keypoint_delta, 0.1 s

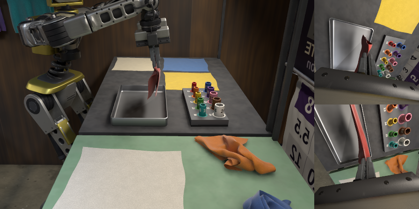R 1 301 979, 14 99 0, 99 -14 2, 2. L -3 302 1159, 14 99 0, 99 -14 2, 2. Base. Camera 507, 1 42 91, 100 -1 0

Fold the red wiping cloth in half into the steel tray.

R501500502496501498505499498 L501500502505499500496501500 B498500488
